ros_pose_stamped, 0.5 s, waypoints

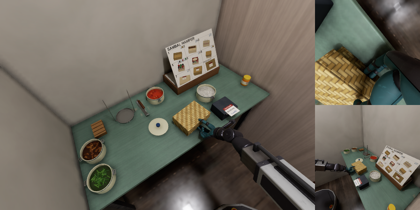R 662 -296 63, 99 -12 -10, -10 1 -99, 57, tips 15 12 122, 24 83 123, 7 84 123, -9 31 77, -18 32 68. Base. Camera 476 166 847, 49 -40 -77, -72 -69 -11
pose: {position: {x: 0.6621, y: -0.2956, z: 0.0628}, orientation: {x: -0.495, y: 0.554, z: -0.502, w: 0.443}}
gripper: {position: 0.0566}
thumb: {thumb_x: 0.0153, thumb_y: 0.0117, thumb_z: 0.1217}
index: {index_x: 0.0238, index_y: 0.0832, index_z: 0.1231}
middle: {middle_x: 0.0065, middle_y: 0.0836, middle_z: 0.1231}
ring: {ring_x: -0.0086, ring_y: 0.0310, ring_z: 0.0771}
little: {little_x: -0.0178, little_y: 0.0321, little_z: 0.0680}
base: {forward: 0.0000, left: 0.0000, turn_left: 0.000}

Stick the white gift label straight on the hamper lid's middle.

pose: {position: {x: 0.6471, y: -0.2934, z: 0.0726}, orientation: {x: -0.495, y: 0.554, z: -0.502, w: 0.443}}
gripper: {position: 0.0561}
thumb: {thumb_x: 0.0154, thumb_y: 0.0115, thumb_z: 0.1217}
index: {index_x: 0.0238, index_y: 0.0830, index_z: 0.1231}
middle: {middle_x: 0.0065, middle_y: 0.0834, middle_z: 0.1231}
ring: {ring_x: -0.0086, ring_y: 0.0313, ring_z: 0.0776}
little: {little_x: -0.0178, little_y: 0.0321, little_z: 0.0703}
base: {forward: -0.0001, left: 0.0000, turn_left: 0.000}
